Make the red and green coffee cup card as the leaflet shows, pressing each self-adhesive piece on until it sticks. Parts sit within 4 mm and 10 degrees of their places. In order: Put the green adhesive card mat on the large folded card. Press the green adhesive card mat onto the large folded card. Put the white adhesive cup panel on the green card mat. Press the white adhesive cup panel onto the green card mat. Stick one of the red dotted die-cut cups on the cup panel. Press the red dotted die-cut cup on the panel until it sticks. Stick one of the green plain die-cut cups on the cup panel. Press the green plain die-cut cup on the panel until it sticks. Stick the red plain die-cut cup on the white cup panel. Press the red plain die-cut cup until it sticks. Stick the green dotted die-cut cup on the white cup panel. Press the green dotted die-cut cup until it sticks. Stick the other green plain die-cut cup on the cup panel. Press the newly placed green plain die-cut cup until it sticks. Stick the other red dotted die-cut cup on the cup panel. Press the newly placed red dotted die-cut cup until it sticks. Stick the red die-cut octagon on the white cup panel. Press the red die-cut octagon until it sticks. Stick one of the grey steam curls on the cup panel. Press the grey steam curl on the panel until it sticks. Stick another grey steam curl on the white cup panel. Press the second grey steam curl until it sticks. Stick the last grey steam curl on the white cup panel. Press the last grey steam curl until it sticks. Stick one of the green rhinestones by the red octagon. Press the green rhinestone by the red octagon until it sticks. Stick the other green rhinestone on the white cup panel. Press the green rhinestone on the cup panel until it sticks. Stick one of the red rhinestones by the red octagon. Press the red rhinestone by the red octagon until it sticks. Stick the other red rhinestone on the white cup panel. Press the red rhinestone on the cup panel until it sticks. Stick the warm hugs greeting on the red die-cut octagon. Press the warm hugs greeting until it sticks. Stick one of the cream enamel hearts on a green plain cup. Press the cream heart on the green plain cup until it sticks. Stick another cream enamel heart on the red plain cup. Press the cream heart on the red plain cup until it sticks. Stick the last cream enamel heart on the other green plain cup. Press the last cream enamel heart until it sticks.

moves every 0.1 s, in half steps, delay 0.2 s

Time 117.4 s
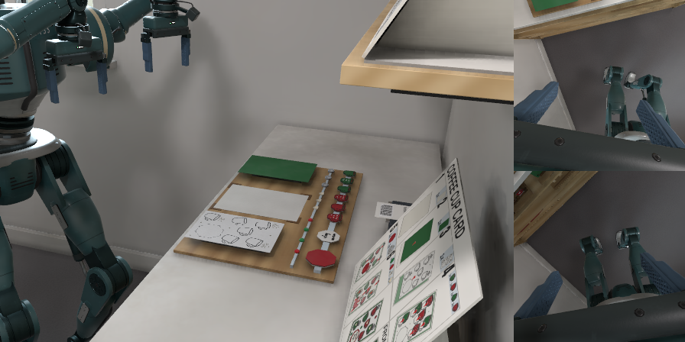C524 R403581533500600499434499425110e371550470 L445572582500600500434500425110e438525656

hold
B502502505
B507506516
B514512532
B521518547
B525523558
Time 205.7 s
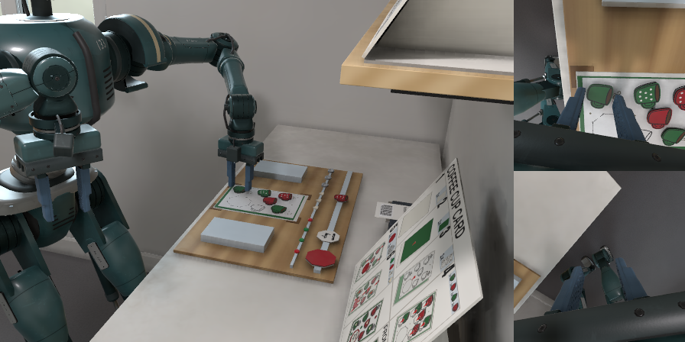C524 R432597423498600500422498437045e371565387 L495643554499600500588500453039e477567623

L500500500
hold
hold
hold
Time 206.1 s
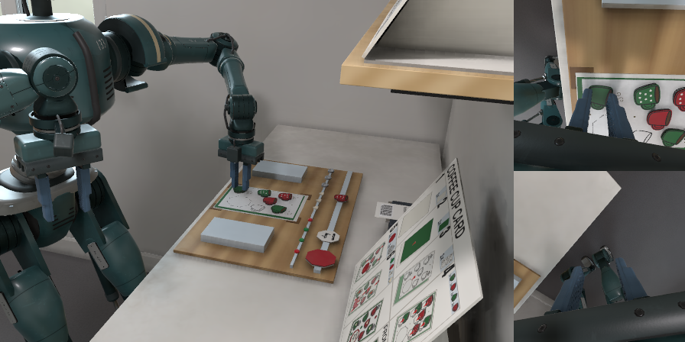C524 R432597423498600500422498437045e371565387 L495643554499600500588500453017e477567623

L500502500
L500508500
L500510500
hold
hold
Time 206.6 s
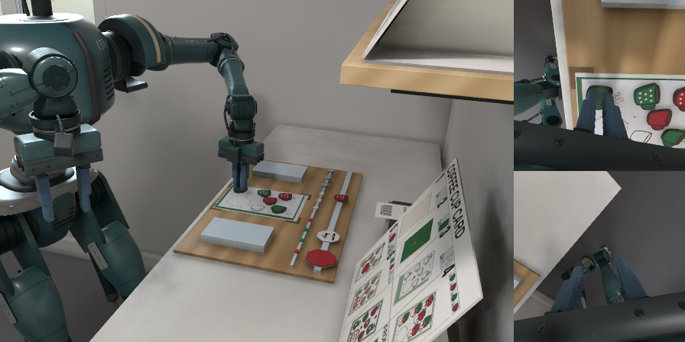C524 R432597423498600500422498437045e371565387 L495644554499600500588500453010e477567623

L500492500
L502482499500500500535
L522476495500498500500
L546476492500494500500
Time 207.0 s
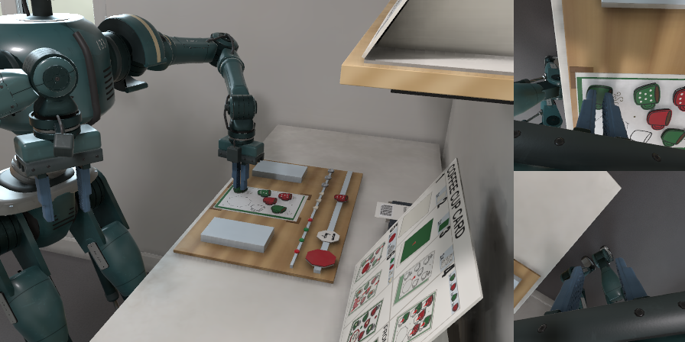C524 R432597423498600500422498437045e371565387 L495643554499600500588500453010e477567623

L573480486500492500500e526506477
L591486483500492500500e534510469
L599490482500492500500e536520462
L597496483500490500500
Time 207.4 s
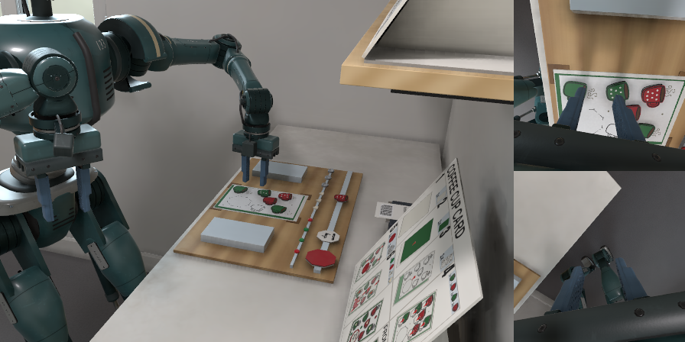C524 R432597423498600500422498437045e371565387 L507638552499600500590500457043e480567621

L599498482499490498500
L599498482499492498500
L599500482499492498500
L599504482499490498500
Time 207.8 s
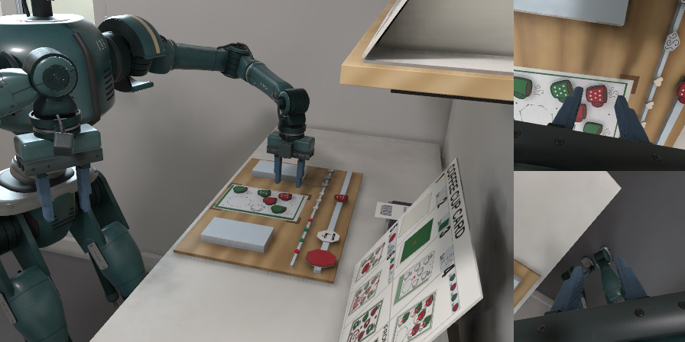C524 R432597423498600500422498437045e371565387 L529637548499600499593501463045e488572612

L599506482501490498500
L595510481502492499500
L575512485499494498500
L550514491499496498500
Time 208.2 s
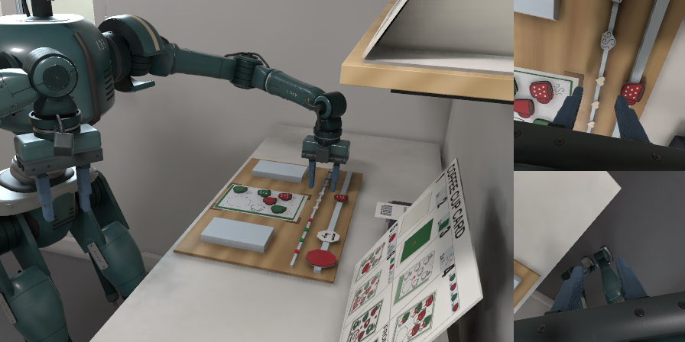C524 R432597423498600500422498437045e371565387 L550638544499600499595501470045e496576598

L527510498501496498500
L512506498
hold
hold
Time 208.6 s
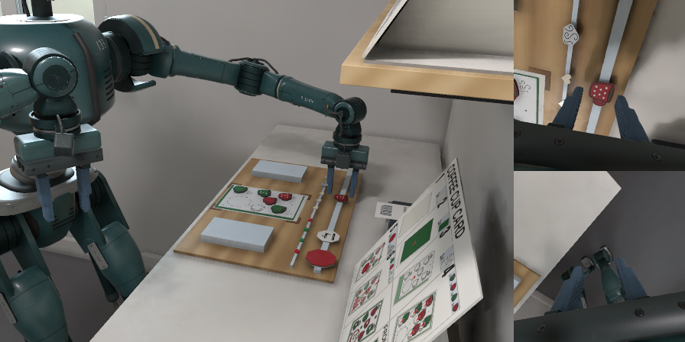C524 R432597423498600500422498437045e371565387 L559641542499600499596501473045e500578587

hold
L500510500498500501500
L500520500498500501494
L500516500
hold
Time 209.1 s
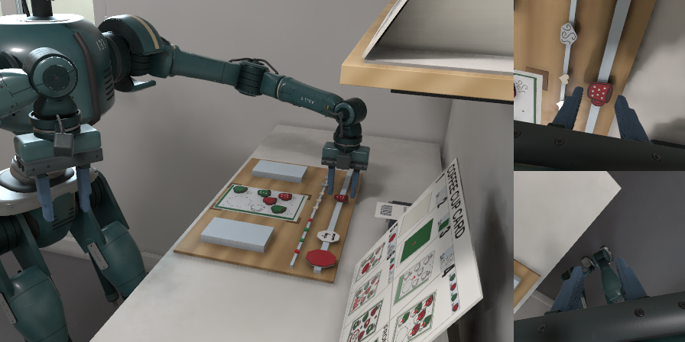C524 R432597423498600500422498437045e371565387 L560641542499600498596500473045e500578587

hold
L500500500499500498490
hold
L500500500500500500500
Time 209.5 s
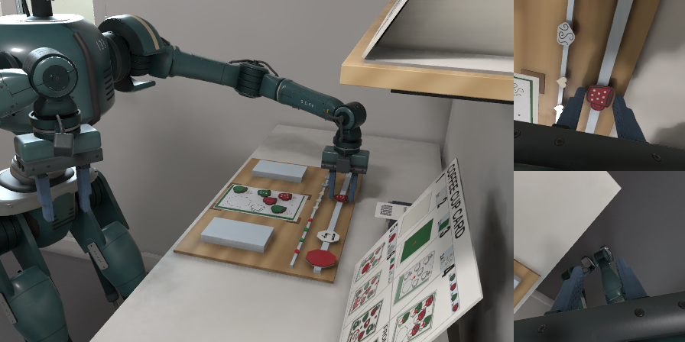C524 R432597423498600500422498437045e371565387 L560643542499600498596500473039e500579586

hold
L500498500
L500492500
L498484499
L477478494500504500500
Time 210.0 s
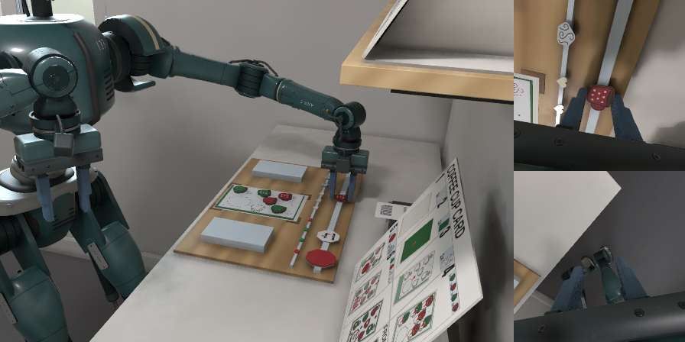C524 R432597423498600500422498437045e371565387 L560643542499600498596500473034e500579587

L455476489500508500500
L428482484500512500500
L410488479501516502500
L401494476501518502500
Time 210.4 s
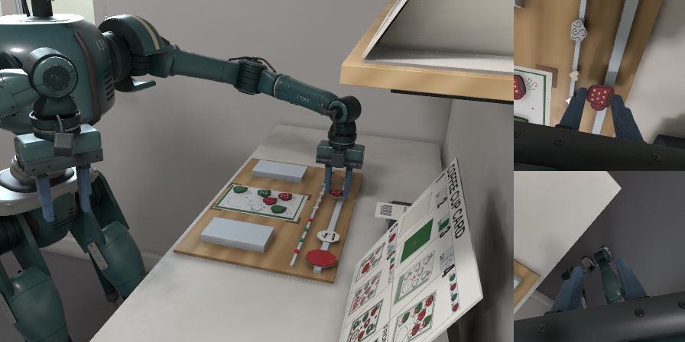C524 R432597423498600500422498437045e371565387 L555639541500600498595499470035e499577591

L398500475501516502500
L399504477501516502500
L399506477501516502500
L401512476500516500500
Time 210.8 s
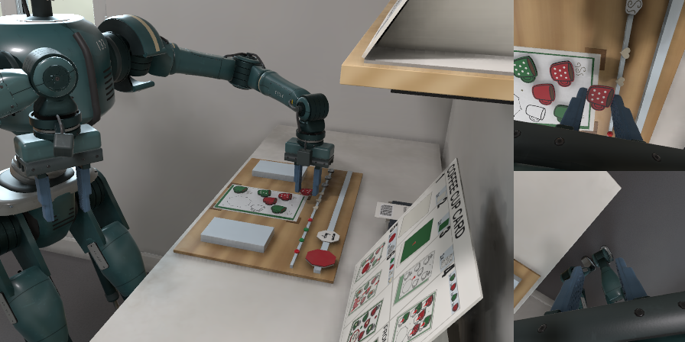C524 R432597423498600500422498437045e371565387 L534637536500600499591500459034e495577600

L405518477500516500500
L428522482501514502500e498506501
L455522489501510502500e501502498
L479516494
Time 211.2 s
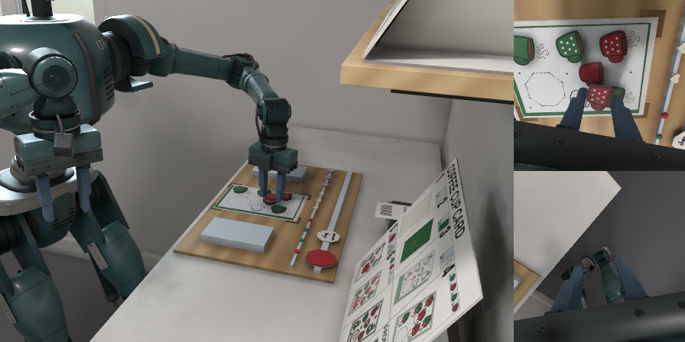C524 R432597423498600500422498437045e371565387 L512640531500600499585499448034e493578603

L491508497
hold
hold
hold
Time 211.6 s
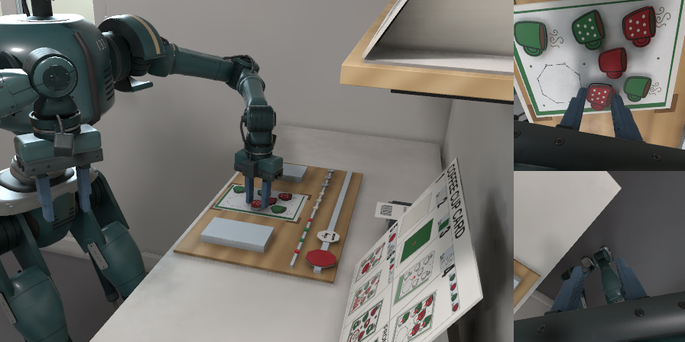C524 R432597423498600500422498437045e371565387 L506643529500600500583500444034e493578602

L500508500
L500516500
L500512500
L500504500500500500515
L500502500500500500505
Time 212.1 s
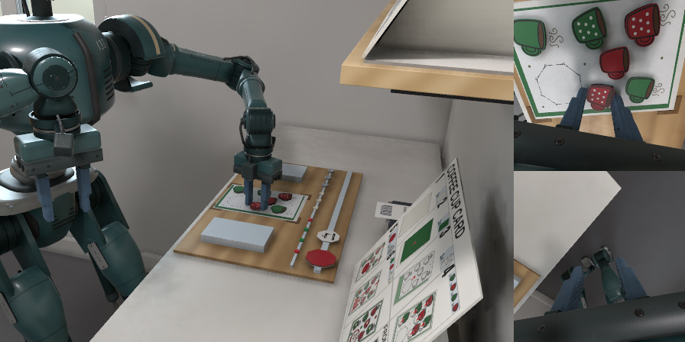C524 R432597423498600500422498437045e371565387 L506645529499600500583500444034e493579602

hold
hold
hold
L502492499
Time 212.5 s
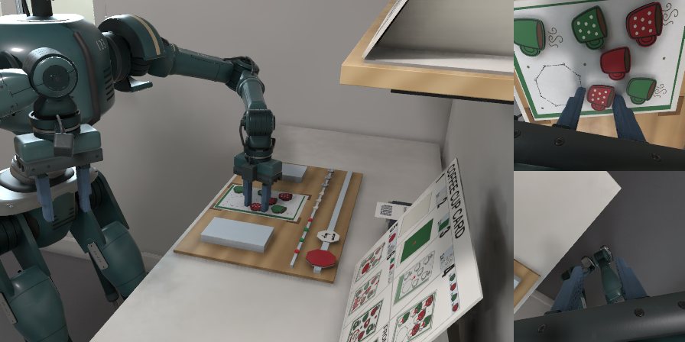C524 R432597423498600500422498437045e371565387 L506645529499600500583500444039e493579602

L502486499
L502490501
L501498504
hold
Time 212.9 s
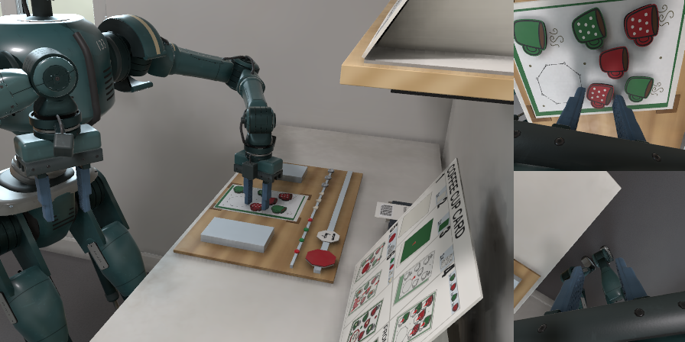C524 R432597423498600500422498437045e371565387 L506643529499600500583500444039e493579602

hold
L500500500500500500471
hold
hold
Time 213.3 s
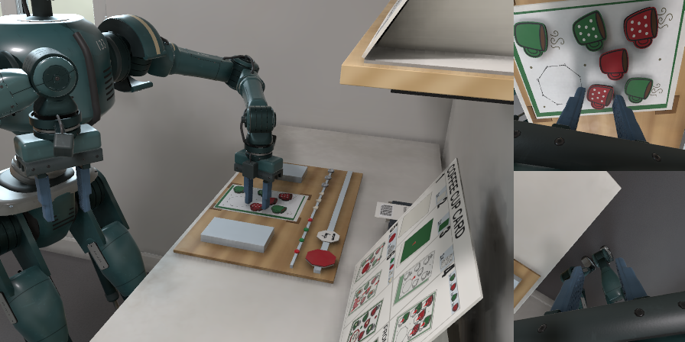C524 R432597423498600500422498437045e371565387 L506643530499600500583500444039e493578603

hold
hold
hold
L500502500
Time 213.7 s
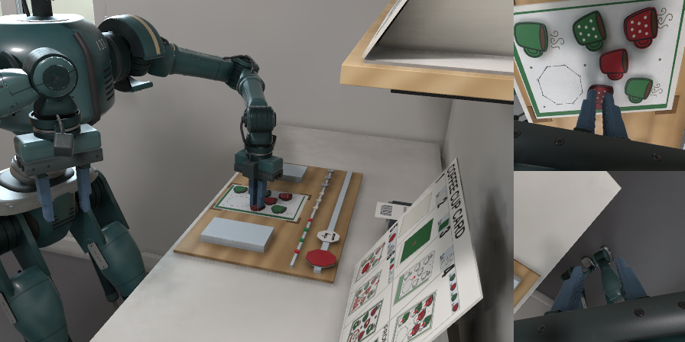C524 R432597423498600500422498437045e371565387 L506643530499600500583500444010e493578603

L500506500
L500508500
L500506500
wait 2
L500494500
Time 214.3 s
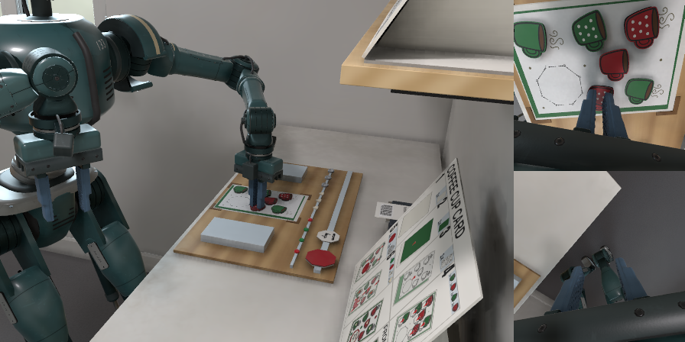C524 R432597423498600500422498437045e371565387 L506644530500600500583500444010e493579603

L501482498500502500540
L513474479500514500540
L523476458500528500540
L537482436500540500540
L547486421500550500537
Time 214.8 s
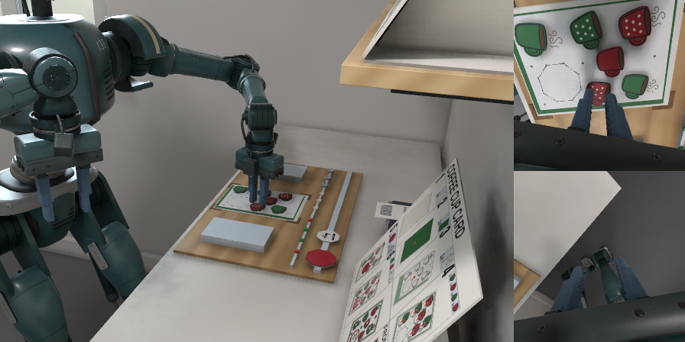C524 R432597423498600500422498437045e371565387 L507641528499600500580500440023e494578601

L550490411499554498500
L550494411499554498500
L552496411499554498500
L552498411499554498500
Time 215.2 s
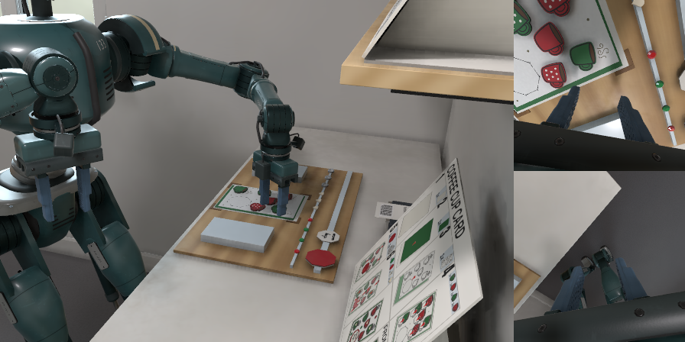C524 R432597423498600500422498437045e371565387 L517638512499600500555500416059e500580585

L552500411499554498500
L552502411499554498500
L552506411499554498500
L550510416499552498500
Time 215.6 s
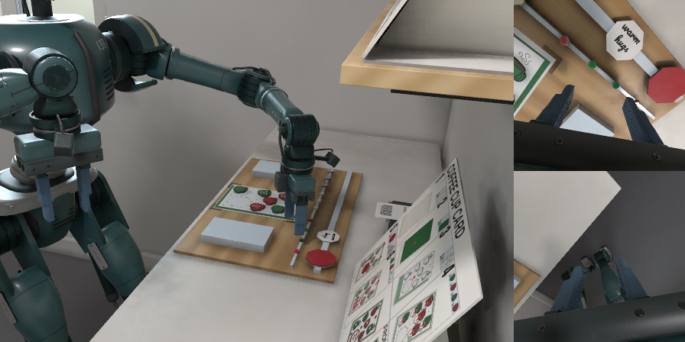C524 R432597423498600500422498437045e371565387 L526637495499600499522500402069e504579563

L539512436499542498500
L526514456499528498500
L516510476499516498500
L508506491
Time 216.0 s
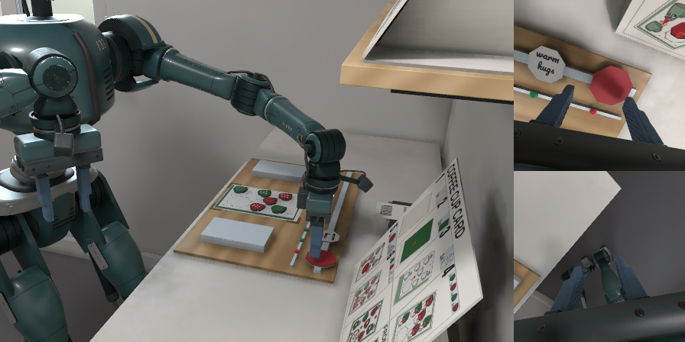C524 R432597423498600500422498437045e371565387 L538639475499600499479499402069e500577539

hold
hold
hold
L502514501
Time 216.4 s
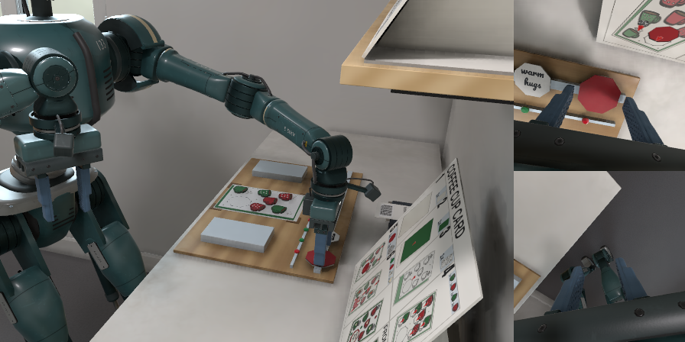C524 R432597423498600500422498437045e371565387 L540641472499600499472499404069e498577533

L504524501500500500494
L502518499
hold
hold
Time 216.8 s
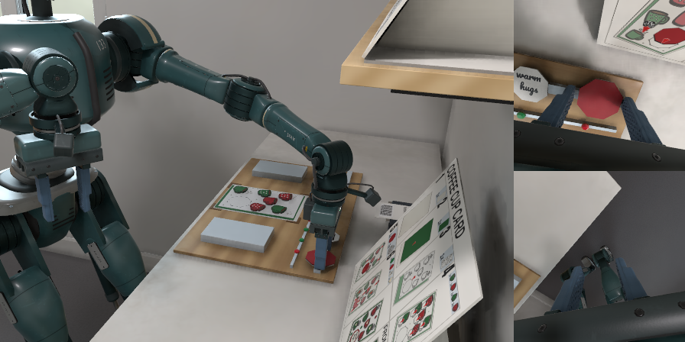C524 R432597423498600500422498437045e371565387 L540644472499600499473499404063e497578533

L502500501500500500490
hold
hold
L500500500
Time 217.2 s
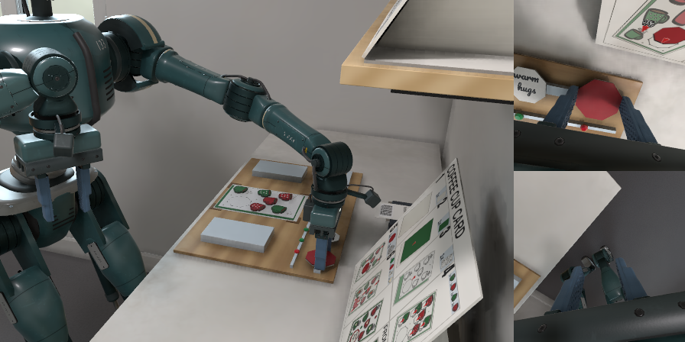C524 R432597423498600500422498437045e371565387 L540644471499600499472499404058e497578532

hold
L500492500
L497482503
L487478519
L472480540
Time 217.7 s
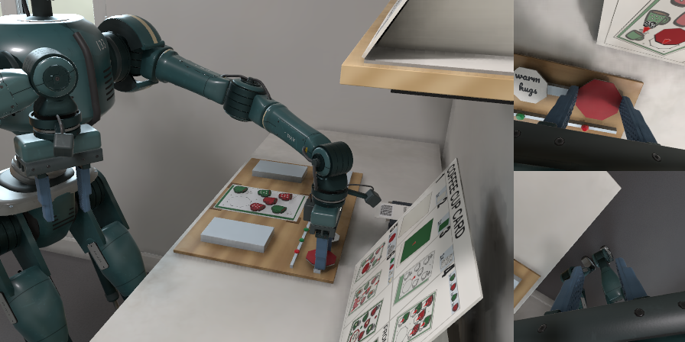C524 R432597423498600500422498437045e371565387 L540643472499600499472499404058e497578532

L459486563
L447490579
L441492587
L439496588
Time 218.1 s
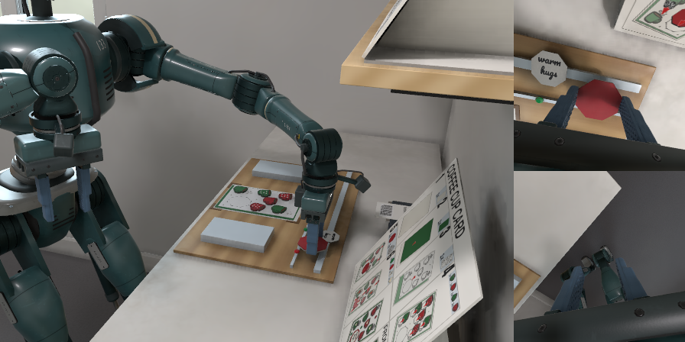C524 R432597423498600500422498437045e371565387 L535639480500600499472499404058e502578547

L441498587
L441500587
L441502587
L440504585499500502500
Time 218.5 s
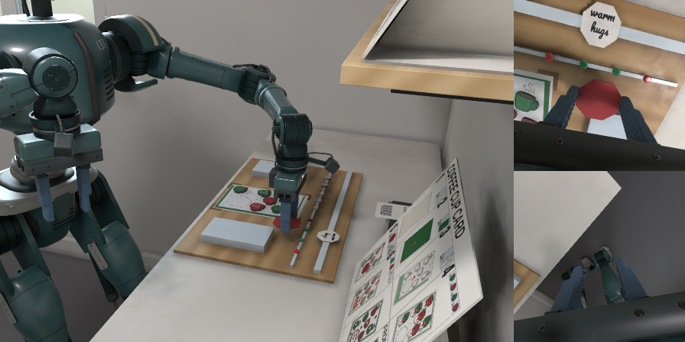C524 R432597423498600500422498437045e371565387 L522637499500600499472499404058e503578571

L440506585
L443508587501500502500
L443512587
L444516582
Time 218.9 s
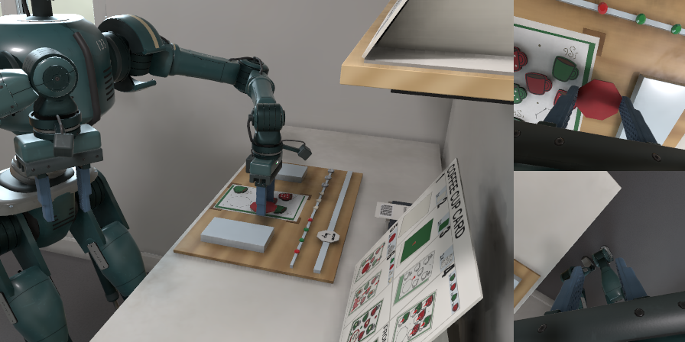C524 R432597423498600500422498437045e371565387 L509638517500600499472499404058e498577592

L456518562
L474520539
L487516521
L494508508
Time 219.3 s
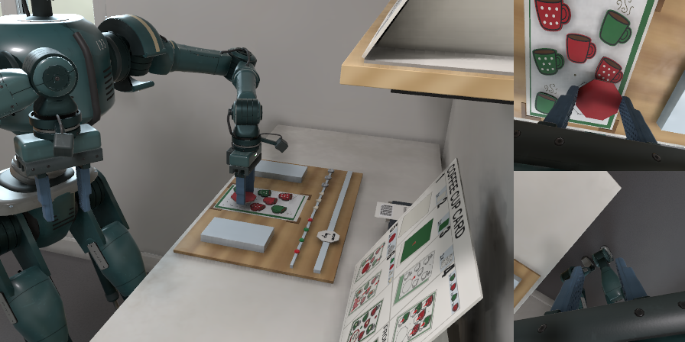C524 R432597423498600500422498437045e371565387 L499641533500600499472499404058e490574608

L499502502
hold
hold
hold
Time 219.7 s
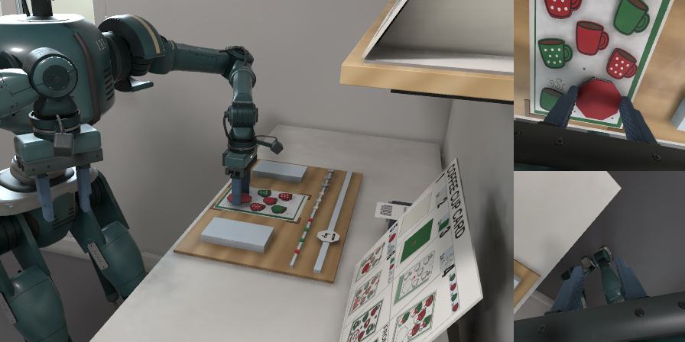C524 R432597423498600500422498437045e371565387 L496643537499600499472499404058e488574610

L502508499
L502514501
L501512502
L500504500500500500514
L500502500500500500505
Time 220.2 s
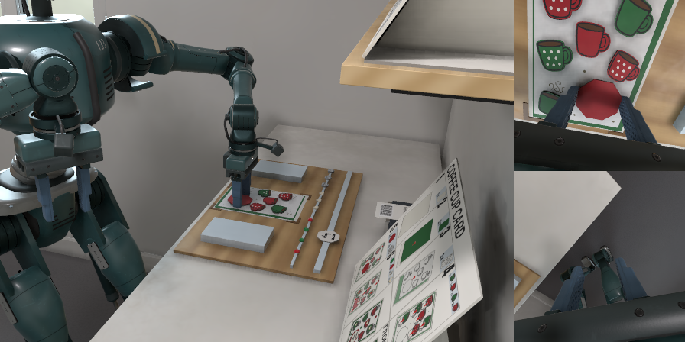C524 R432597423498600500422498437045e371565387 L496645537499600499472499404058e488574610

hold
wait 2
L500494500
L500488500
L498490501
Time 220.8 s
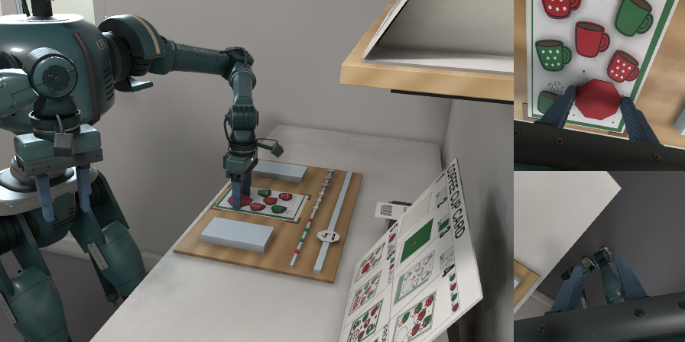C524 R432597423498600500422498437045e371565387 L496645537500600499472499404063e488574610

L496496501
hold
hold
L500502500500500500460
